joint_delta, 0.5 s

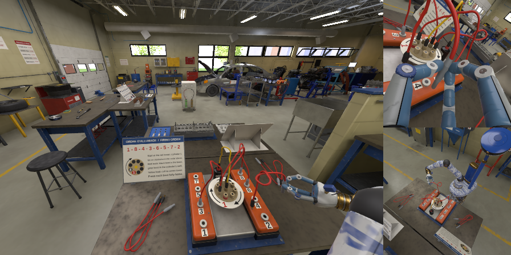R joints 36 38 -14 94 72 107 -47, 502 -129 277, 37 92 -17, 93 -37 -2, 6, tips 0 -15 145, 8 6 142, -3 7 141. Torso joints 559. Base. Camera 29 174 753, 86 22 -46, 25 -97 0

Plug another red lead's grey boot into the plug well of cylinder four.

R547541630491373486456502t500521488i480486484m516486486 T499 B500500500
